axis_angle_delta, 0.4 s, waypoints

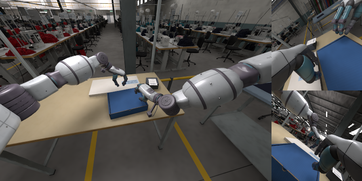R 681 -134 150, 59 21 -78, 73 28 62, 29, tips 21 33 153, 30 83 154, 6 83 154. L 868 -17 131, 0 0 -100, -18 98 0, 27, tips 22 -34 152, 30 -80 154, 6 -82 154. Base. Camera 221 -17 581, 76 -15 -63, -20 -98 0

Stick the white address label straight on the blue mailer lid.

right position: 2.7 -5.3 1.2; rotation: 0.18 -0.53 -0.83 9.2; gripper: 2.9; thumb: 0.0 0.0 0.0; index: 0.0 0.0 0.0; middle: 0.0 -0.1 0.0
left position: -1.1 0.6 1.6; rotation: -0.11 0.83 -0.54 0.2; gripper: 3.0; thumb: 0.0 0.2 0.1; index: 0.0 -0.3 0.1; middle: 0.0 -0.1 0.0
base: 0.1 0.0 0.0
